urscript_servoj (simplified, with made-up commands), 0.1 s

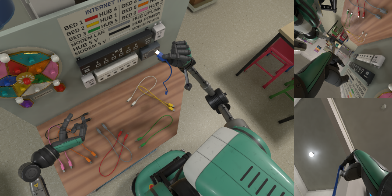R joints 70 25 -29 102 6 28 60, 479 -21 598, 27 89 37, -41 -24 88, 1, tips 15 36 125, 16 58 126, 7 45 62, -11 43 56, -22 42 51. L joints 69 84 -33 94 -30 74 12, 519 313 396, 80 -59 -2, 54 71 45, 17, tips 15 -24 124, 15 -69 125, 6 -44 75, -10 -40 66, -21 -39 59. Torso joints 192. Base. Camera 237 261 1099, 28 -29 -92, -55 -83 9
right: servoj([1.2200, 0.4446, -0.4985, 1.7873, 0.1099, 0.4919, 1.0412])
right: rq_move(253)
right: set_thumb([0.015, 0.036, 0.125])
right: set_index([0.016, 0.058, 0.126])
right: set_middle([0.007, 0.045, 0.062])
right: set_ring([-0.011, 0.043, 0.056])
right: set_little([-0.022, 0.042, 0.051])
left: servoj([1.2116, 1.4670, -0.5824, 1.6430, -0.5178, 1.2910, 0.2147])
left: rq_move(210)
left: set_thumb([0.015, -0.024, 0.124])
left: set_index([0.015, -0.069, 0.125])
left: set_middle([0.006, -0.044, 0.075])
left: set_ring([-0.010, -0.040, 0.066])
left: set_little([-0.021, -0.039, 0.059])
set_torso([0.192])
set_base([0.000, 0.000, 0.0000])

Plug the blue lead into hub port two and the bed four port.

right: servoj([1.2100, 0.4366, -0.5012, 1.8134, 0.1072, 0.4725, 1.0298])
right: rq_move(255)
right: set_thumb([0.018, 0.051, 0.119])
right: set_index([0.018, 0.043, 0.121])
right: set_ring([-0.011, 0.044, 0.055])
right: set_little([-0.021, 0.041, 0.051])
left: servoj([1.2121, 1.4661, -0.5825, 1.6436, -0.5192, 1.2904, 0.2159])
set_base([0.000, 0.000, 0.0001])
